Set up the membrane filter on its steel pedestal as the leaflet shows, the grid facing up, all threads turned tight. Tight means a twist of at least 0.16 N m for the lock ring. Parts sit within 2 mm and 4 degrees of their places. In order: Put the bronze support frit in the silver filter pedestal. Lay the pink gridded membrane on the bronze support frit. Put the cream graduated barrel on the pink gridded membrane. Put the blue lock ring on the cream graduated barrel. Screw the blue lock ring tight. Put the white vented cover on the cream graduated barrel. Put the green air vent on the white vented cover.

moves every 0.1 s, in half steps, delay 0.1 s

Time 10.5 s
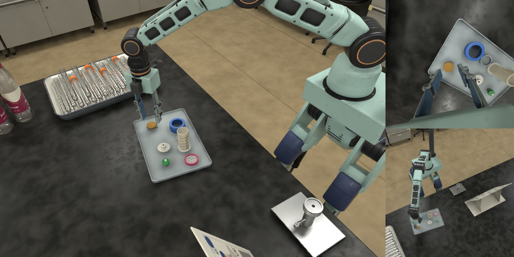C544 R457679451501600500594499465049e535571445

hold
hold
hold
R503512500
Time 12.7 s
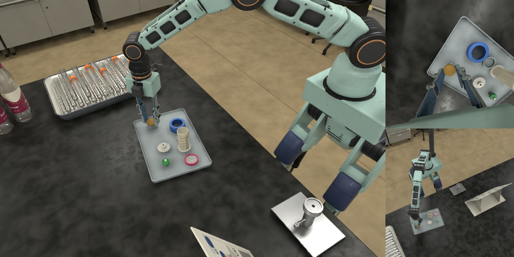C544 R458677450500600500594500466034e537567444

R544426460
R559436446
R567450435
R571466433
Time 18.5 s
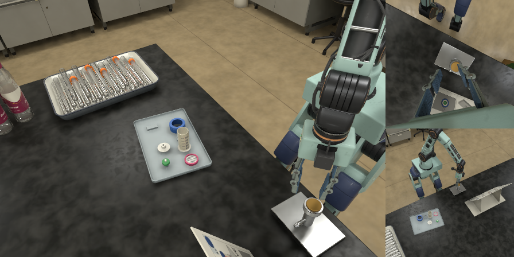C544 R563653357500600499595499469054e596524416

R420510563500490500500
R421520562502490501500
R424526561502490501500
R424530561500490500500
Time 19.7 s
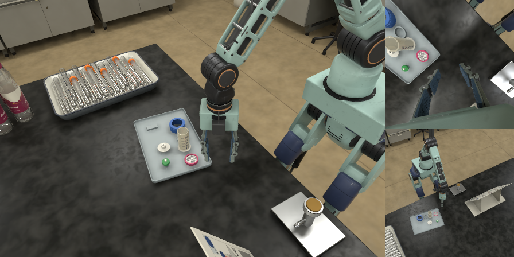C544 R511670398501600499600499492059e565537423

R430538556500490503500
R439540547502490501500
R457536533502492501500
R473530520
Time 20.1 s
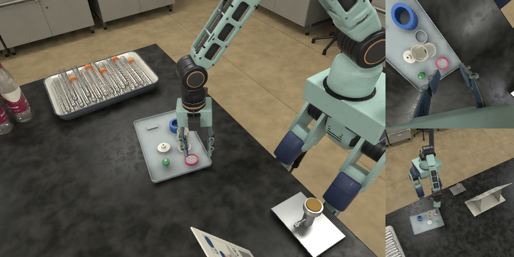C544 R496678409501600500600499500059e554546427

R489514509499498502500
R499504502
hold
hold
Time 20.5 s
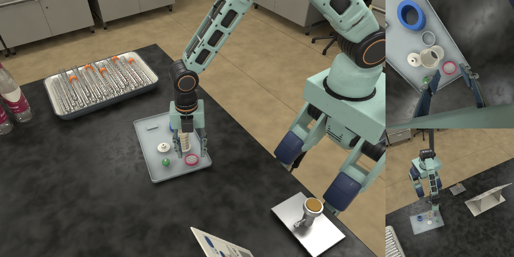C544 R494681411501600500600499501059e552547428

hold
hold
R498514499
R496528499
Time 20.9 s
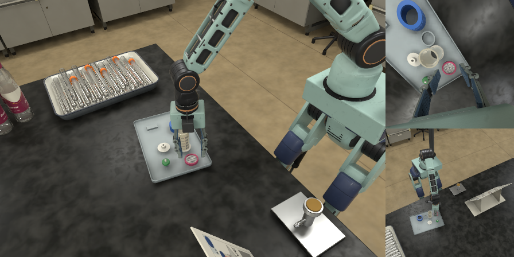C544 R494682410500600500600500501059e552548428

R496526499
R498516499
R500508500500500503500
hold
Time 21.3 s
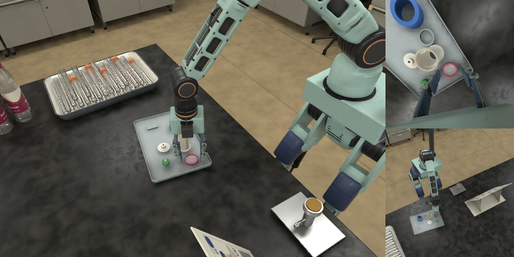C544 R494687410500600500600500501059e550550427

R500502500
hold
R500500500500500500476
hold
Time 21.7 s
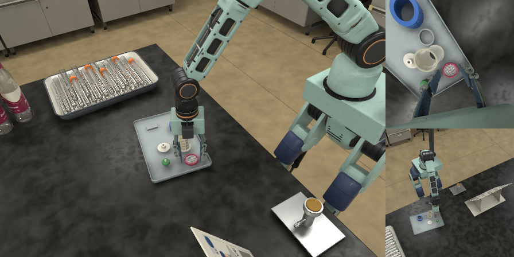C544 R494687410499600500600501501059e550550427

hold
hold
hold
hold
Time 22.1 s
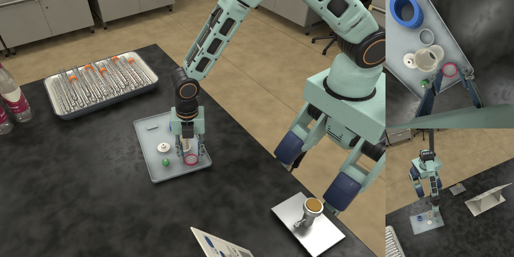C544 R494687410499600500600501501044e550550427

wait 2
R503480500
R505458496
R517436487
R529426477
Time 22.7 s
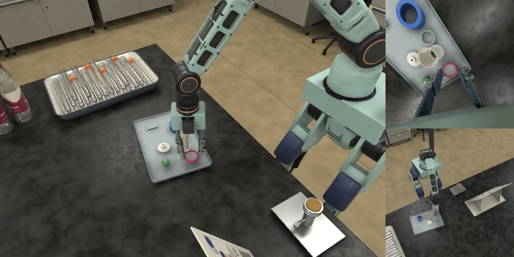C544 R495679409499600500600501501044e555545427

R546424464
R560434454
R571448445
R578460440
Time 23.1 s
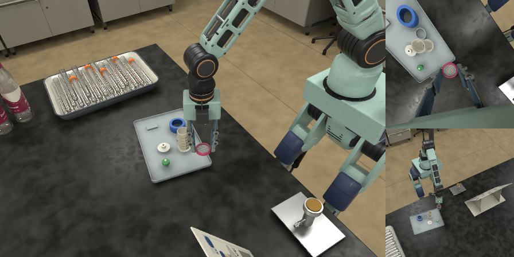C544 R508664399499600500600501501044e569534425

R579472438
R580480437
R581486435500502497500
R584488435
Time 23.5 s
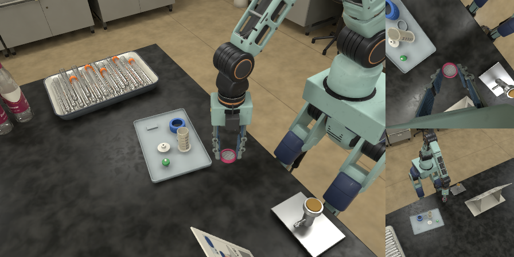C544 R526659386499600500600501501044e581528422

R583488436
R583488436
R581490435
R580492437
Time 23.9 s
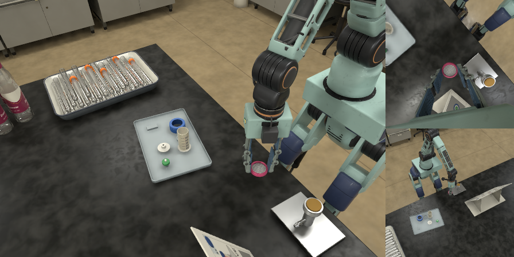C544 R545656371499600500600501500044e589526419

R582492433
R583494436
R579498438
R568502446
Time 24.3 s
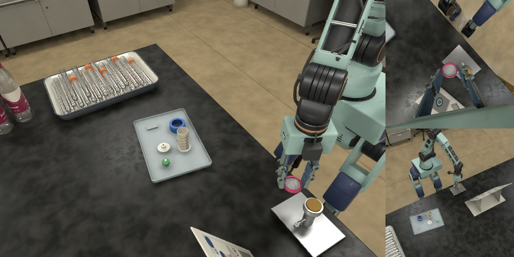C544 R563655358499600500600501500044e595525415

R552510459
R531516473500500500500
R514512488
hold
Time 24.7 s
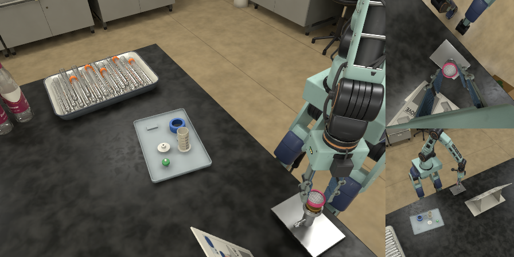C544 R571657351499600500600501500044e596526411

hold
R500500500
hold
R500506500
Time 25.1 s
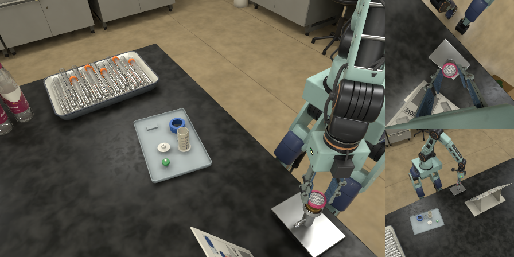C544 R571657351500600500600500500044e596526411

R500514500
R498514499
R500512500
R500508500
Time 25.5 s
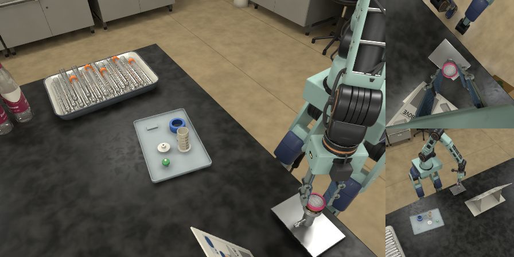C544 R571660351500600500600500500044e595527409

R500508500
R500508500
R500508500
R500508500
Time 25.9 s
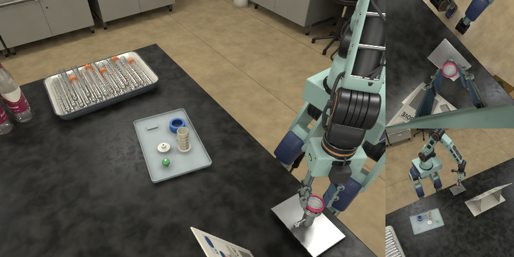C544 R571662351500600500600500500044e594528408

R499508502
hold
hold
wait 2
R500500500500500500515
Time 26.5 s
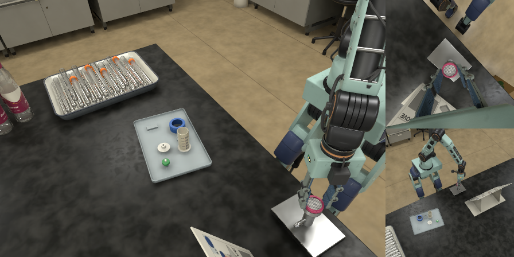C544 R571663351500600500600500500044e593528408

hold
hold
hold
hold
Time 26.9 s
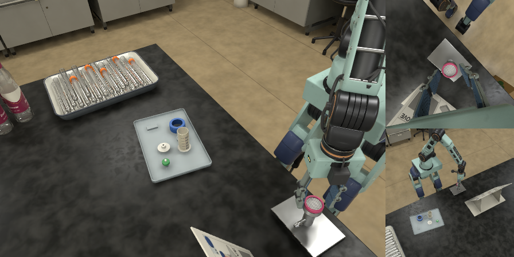C544 R571663351500600500600500500059e593528408

hold
R499482502
R493462507
R478446521
R461442534
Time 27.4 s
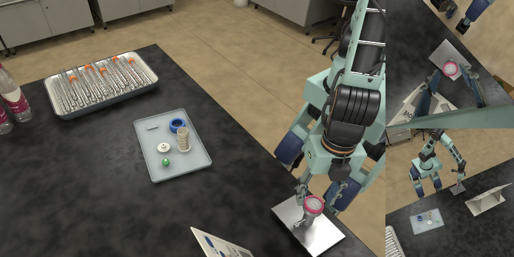C544 R570657352499600500600501500059e596525413

R444454551
R431472561501500498492
R424488568
R423498570
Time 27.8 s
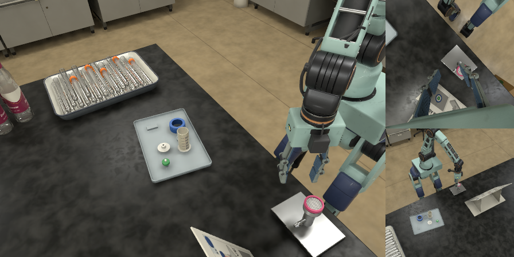C544 R557648364500600500600500500054e596523421

R423504570
R421510569
R422514567
R424514568
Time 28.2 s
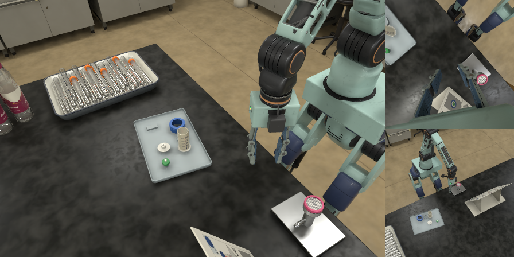C544 R539649379501600500600499500051e590524424

R424512568
R424512568
R425514567
R424514568
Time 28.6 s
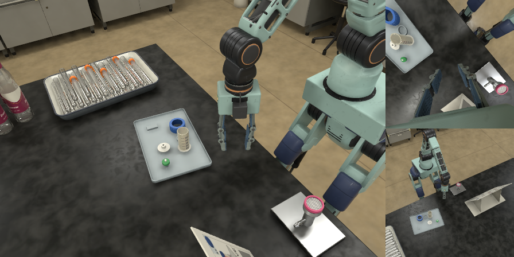C544 R522652394501600500600499500051e581527426

R424514568
R425514567499500502500
R424516568
R424518568
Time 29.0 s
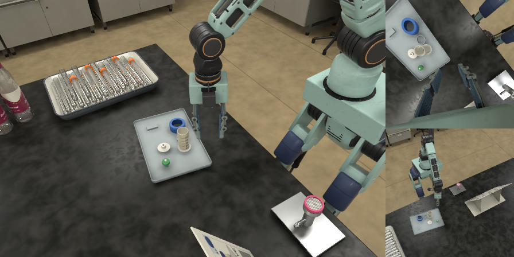C544 R505656409501600499600499500051e570533430

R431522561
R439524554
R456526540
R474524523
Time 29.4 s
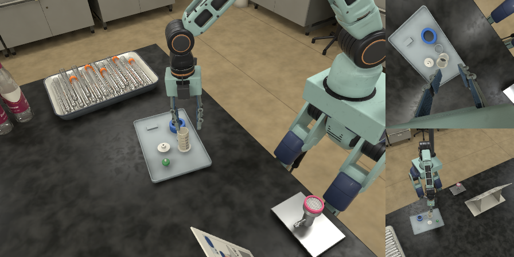C544 R490661422501600499600499500051e560540434

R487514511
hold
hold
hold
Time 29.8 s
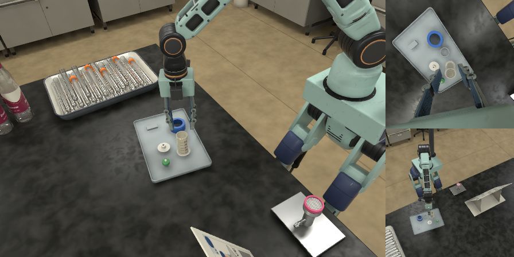C544 R488663424500600500600500500051e558541434

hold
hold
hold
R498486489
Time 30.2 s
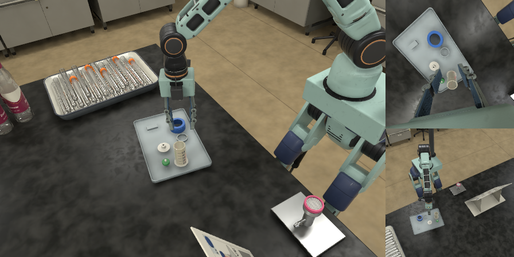C544 R488663424500600500600500500051e558541434

R496476475
R493488451
R491506434
R492516440
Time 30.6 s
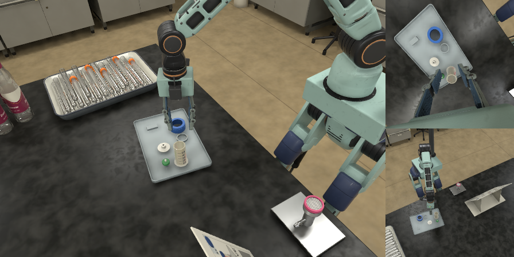C544 R487660417500600500600500500051e558541430

R493516458
R496510478
hold
hold
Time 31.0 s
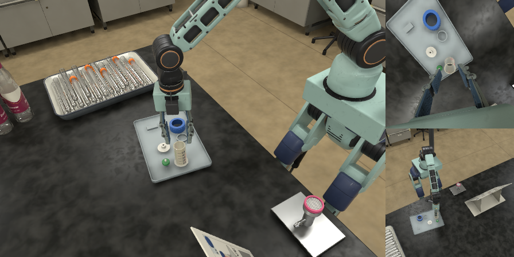C544 R485663408500600500600500500051e556544427

hold
hold
R500512500
R502526501
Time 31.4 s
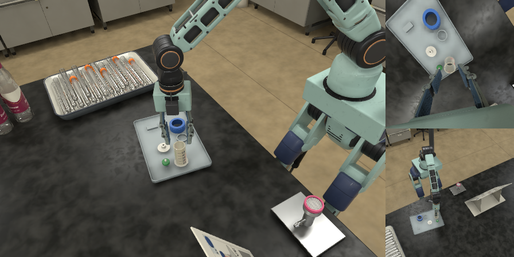C544 R485663409500600500600500500051e556544427

R502538501
R499540502
R500534500
R500524500
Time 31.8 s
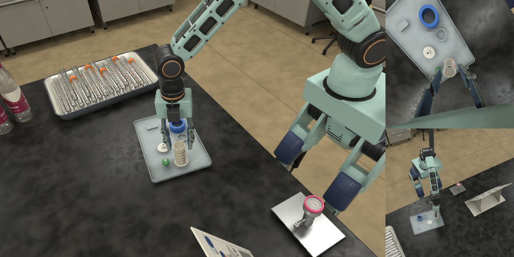C544 R486672409500600500600500500051e553547427

R498514499
R498508499
hold
hold
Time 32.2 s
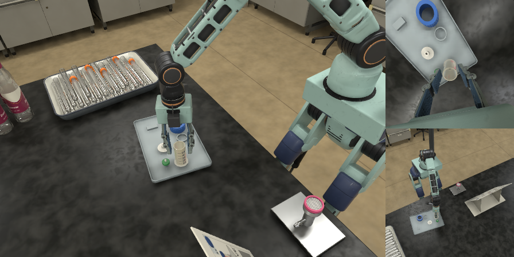C544 R485674409500600500600500500051e552548426

R502500501500500500476
hold
hold
hold
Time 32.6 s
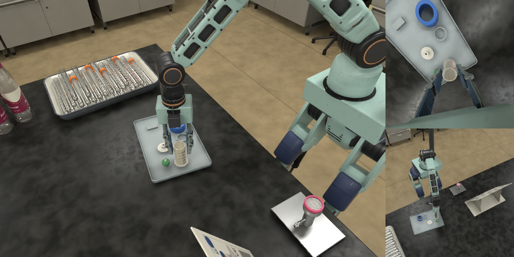C544 R486674409500600500600500500037e552548426

hold
hold
R501482498
R506460495
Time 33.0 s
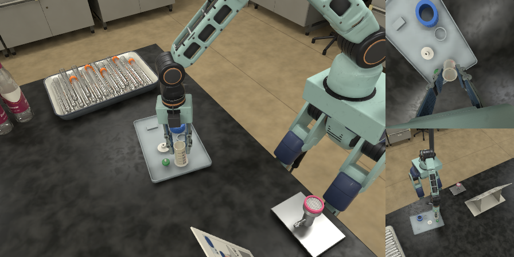C544 R486673409500600500600500500036e552548426

R519440487e536466491
R534432477
R550434465
R563442457
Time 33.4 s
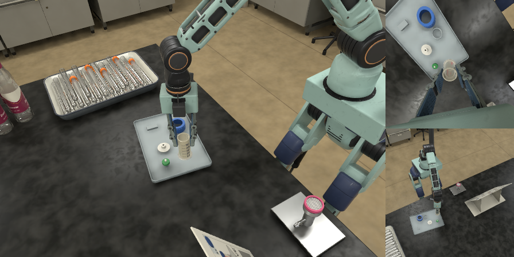C544 R493659404499600500600501500036e563539425

R573452449
R577462447
R578470446
R578474446
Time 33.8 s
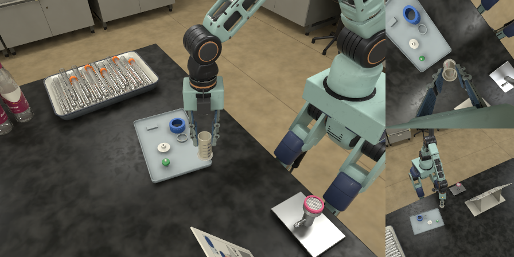C544 R510650393499600500600501500036e576530423

R582476443
R582478443
R581480445
R582482443
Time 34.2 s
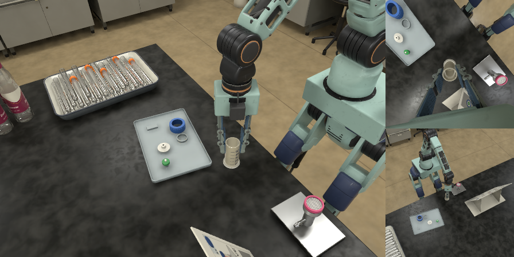C544 R528645380499600500600501500036e588525423

R582482443
R580480444
R580482444
R581484445
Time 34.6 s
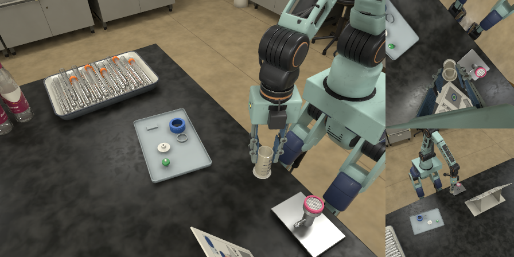C544 R546641368499600500600501500036e597523423

R581488445
R580490444
R573500446
R567510452
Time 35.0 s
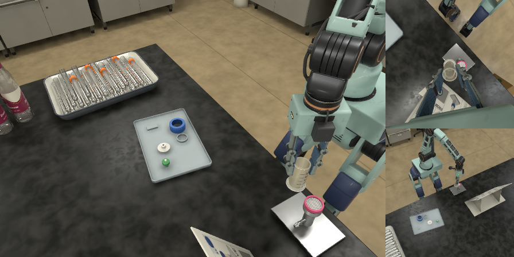C544 R564639356499600500600501500036e601522421

R545520468
R527524483500500500500
R510516493
hold
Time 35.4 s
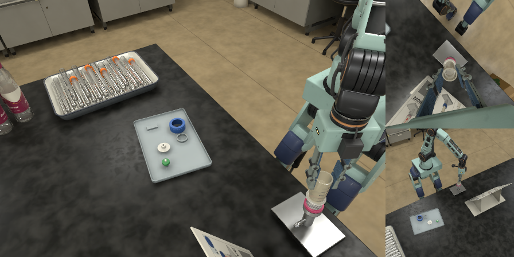C544 R571644351499600500600501500036e601523418

R499500502
hold
hold
hold
R500506500
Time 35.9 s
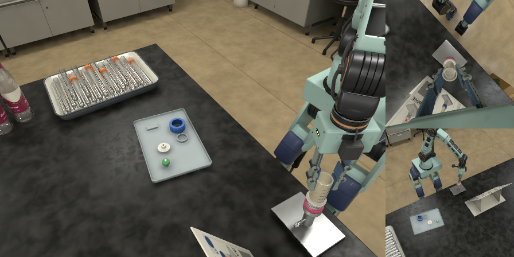C544 R571644351500600500600500500036e601523418

R500514500498500499500
R500514500
R499510502
R500508500
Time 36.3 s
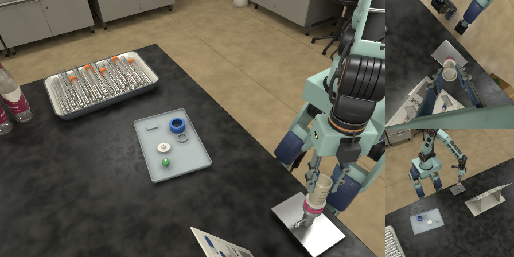C544 R571646351500600499600500500036e600523417

R500508500
R500508500
R500508500
R500508500
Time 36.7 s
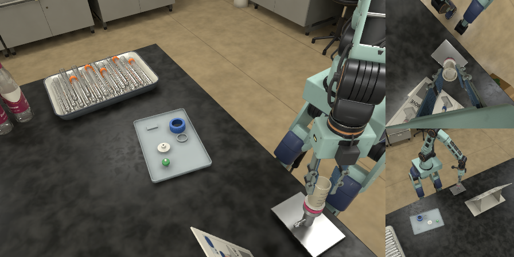C544 R571648351500600499600500500036e599524416

R500506500
R500504500
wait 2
R500498500
R501496498
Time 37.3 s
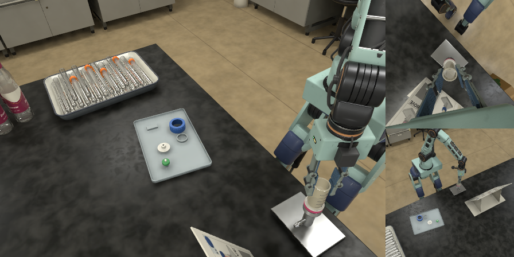C544 R571649351500600499600500500036e599524415

R501498498
R500502500
hold
hold
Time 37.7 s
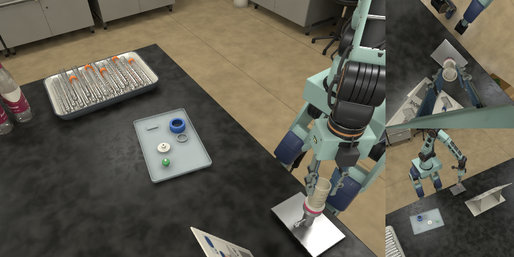C544 R571649351500600499600500500036e599524415

R500500500
hold
R500500500500500500515
hold
hold
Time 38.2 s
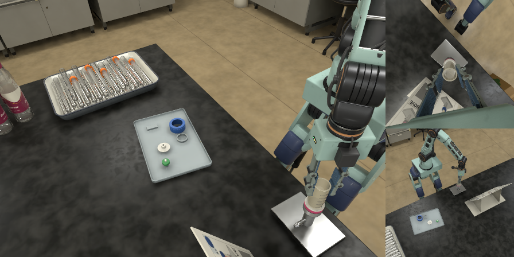C544 R571649351500600499600500500046e599524415

hold
hold
hold
R500480500
R498456503
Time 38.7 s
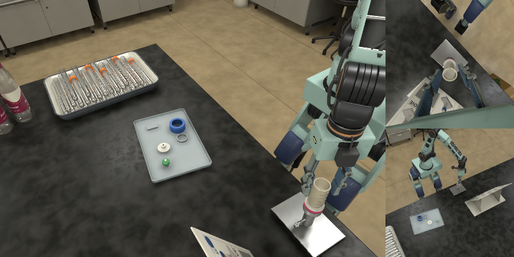C544 R571647351500600499600500500052e600524416

R494430508500498500500
R487416515501496498500
R472414532501490498500
R455426549500484500514
